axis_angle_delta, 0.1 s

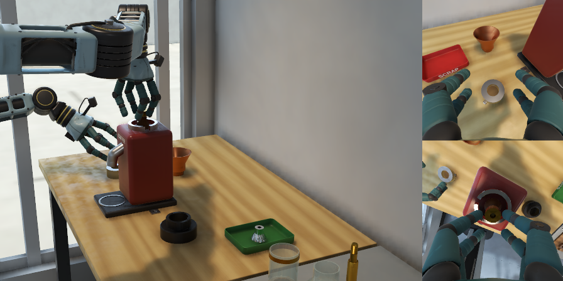R 523 -17 244, 0 0 -100, 31 -95 0, 30, tips 18 -23 131, 19 23 131, -19 22 131, -19 -22 131. L 545 192 86, 66 -47 -59, -58 -82 0, 72, tips 19 44 131, 19 -44 131, -19 -45 131, -19 44 131. Base. Camera -90 -1253 642, 53 78 -33, 83 -56 1

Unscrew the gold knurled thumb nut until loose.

right position: 0.0 1.1 -0.1; rotation: 0.00 0.00 -1.00 35.5; gripper: 3.0; thumb: 0.0 -0.1 0.0; index: 0.0 0.0 0.0; middle: 0.0 0.0 0.0; ring: 0.0 -0.1 0.0
left position: 0.0 0.0 0.0; gripper: 7.2; thumb: 0.0 0.0 0.0; index: 0.0 -0.1 0.0; middle: 0.0 0.0 0.0
base: 0.0 0.0 0.0
